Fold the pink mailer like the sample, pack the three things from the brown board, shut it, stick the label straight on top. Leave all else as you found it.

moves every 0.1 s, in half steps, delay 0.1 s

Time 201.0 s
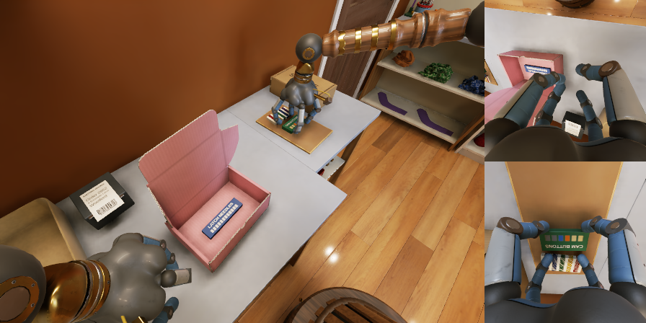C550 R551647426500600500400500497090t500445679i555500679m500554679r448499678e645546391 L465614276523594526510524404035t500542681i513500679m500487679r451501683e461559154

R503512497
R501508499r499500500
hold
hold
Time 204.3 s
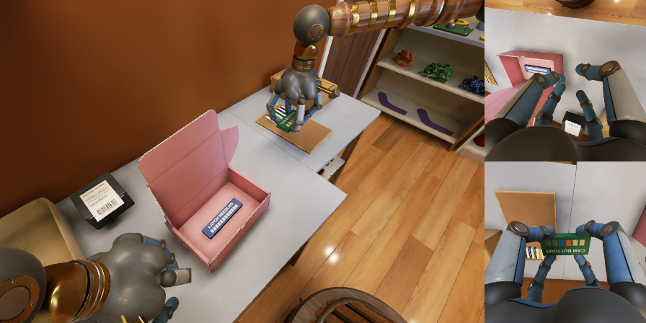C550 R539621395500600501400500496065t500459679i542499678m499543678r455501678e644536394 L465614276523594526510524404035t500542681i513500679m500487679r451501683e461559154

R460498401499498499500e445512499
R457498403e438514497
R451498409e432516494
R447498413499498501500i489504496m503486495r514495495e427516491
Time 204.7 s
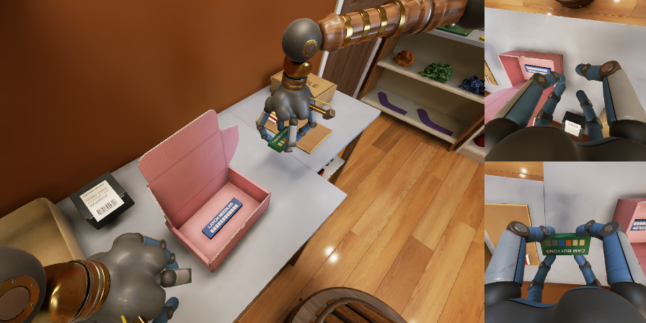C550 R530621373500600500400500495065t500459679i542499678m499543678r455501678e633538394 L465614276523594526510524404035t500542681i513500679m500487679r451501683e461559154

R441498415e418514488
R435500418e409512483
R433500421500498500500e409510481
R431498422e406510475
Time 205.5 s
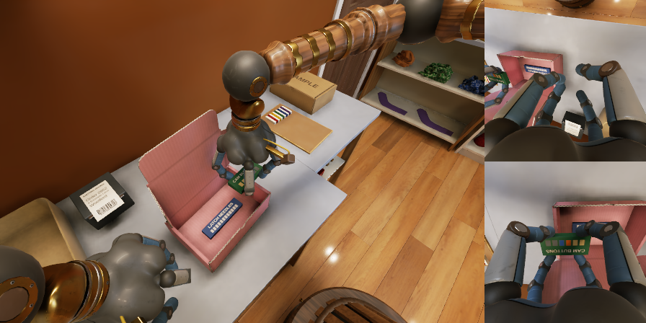C550 R500621338501600500400501493065t500459679i542499678m499543678r455501678e595542386 L465614276523594526510524404035t500542681i513500679m500487679r451501683e461559154

R435502429e417508454
R442512440e428510455
R460534466
R479550492500498503500
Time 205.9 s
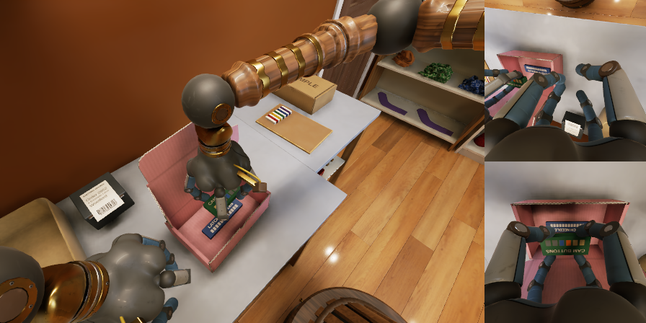C550 R485623324501600500400501492065t500459679i542499678m499543678r455501678e577543376 L465614276523594526510524404035t500542681i513500679m500487679r451501683e461559154

R493536504
R501512501i489505496m504486495r514494496
hold
hold
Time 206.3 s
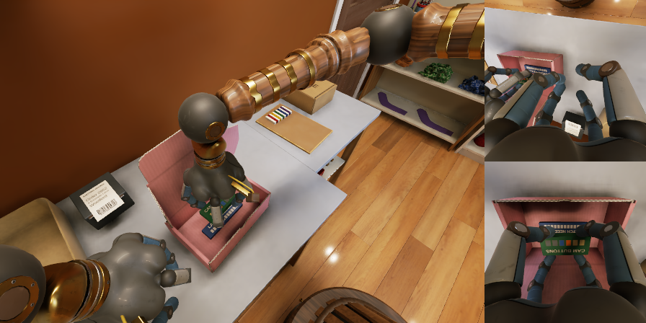C550 R483630324500600500400500491065t500459679i542499678m499543678r455501678e575547373 L465614276523594526510524404035t500542681i513500679m500487679r451501683e460559155

hold
hold
R503498503
R506498503
hold
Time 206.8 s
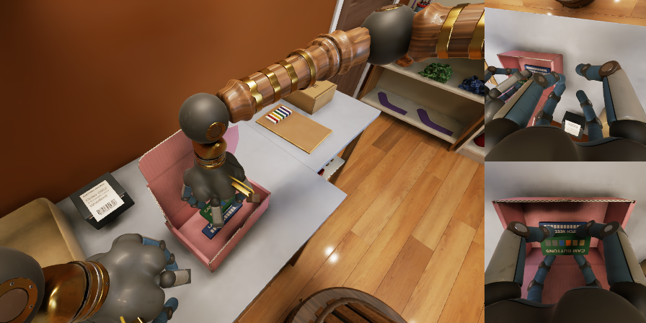C550 R483630324500600500400500491065t500459679i542499678m499543678r455501678e575547373 L465614276523594526510524404035t500542681i513500679m500487679r451501683e461559154

hold
hold
R501524501
R501552501e493520487
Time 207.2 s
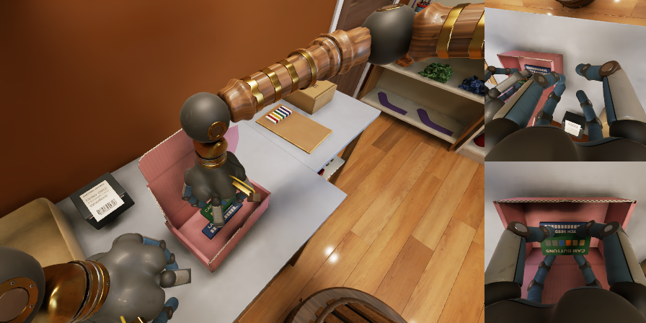C550 R484630324500600500400500491065t500459679i542499678m499543678r455501678e575547373 L465614276523594526510524404035t500542681i513500679m500487679r451501683e461559154

R503564500m505486495r514494495
R503560500
R504548499500500500500
R503532500
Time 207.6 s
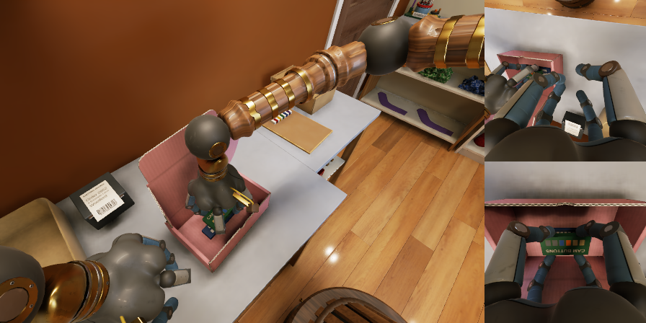C550 R484643324500600500400500491065t500459679i542499678m499543678r455501678e575553371 L465614276523594526510524404035t500542681i513500679m500487679r451501683e461559154

R503516500
hold
hold
Rt499507497i491504497m504489496r510496497
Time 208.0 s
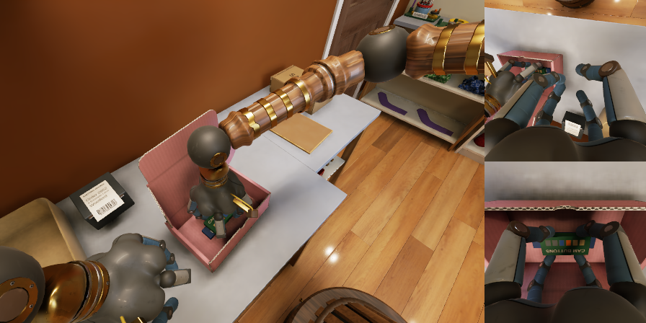C550 R484647324500600500400500491065t500459679i542499678m499543678r455501678e575555369 L465614276523594526510524404035t500542681i513500679m500487679r451501683e461559154

Rt500502499i497501499m501496499r504498499
Rt500499500i501500500m500501500r499500500
Rt500499500i501500500r499500500
Rt500498500i502501500m501502500r498500500
Rt500498500i502501500m501502500r498499500
Rt500493500i506501500m501506500r495499500
Rt500493500i507502500m502506500r494498500
Rt500495500i505501500r496499500
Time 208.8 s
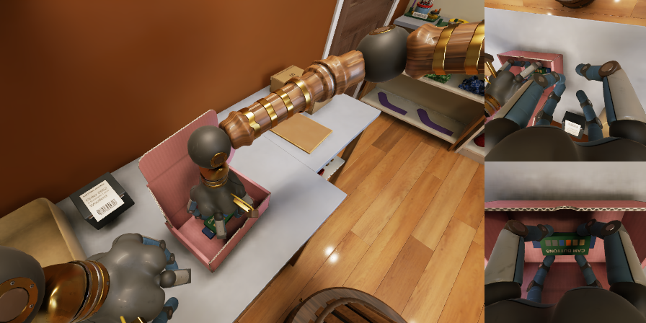C550 R484647324500600500400500491076t500453679i547499678m499548679r450501679e576555370 L465614276523594526510524404035t500542681i513500679m500487679r451501683e461559155

Rt500499500i502501500m501501500r500499500
Rr503500500
Ri499500500
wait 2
R503454500e494476508
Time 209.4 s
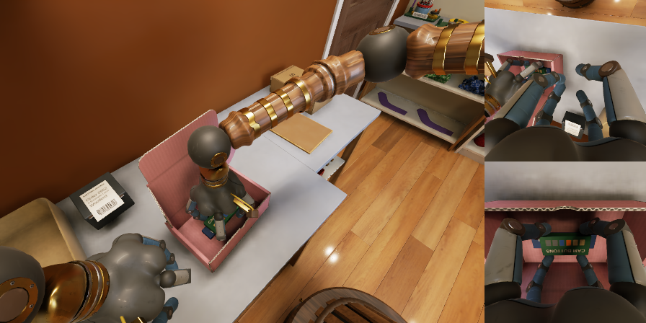C550 R484647324500600500400500491081t500450679i550500678m500550679r450500679e576555370 L465614276523594526510524404035t500542681i513500679m500487679r451501683e461559154

R503410500e495456518
R506394497e496452520
R517402495e501458518
R535430514e523468528
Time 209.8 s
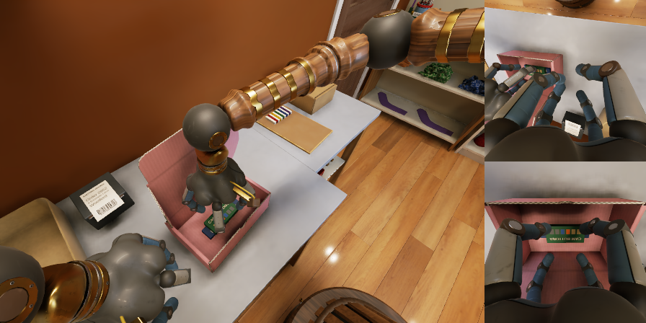C550 R484632324500600500400500491081t500450679i550500678m500550679r450500679e576548373 L465614276523594526510524404035t500542681i513500679m500487679r451501683e461559154

R548460535500502500500
R537484528
R515494511
hold
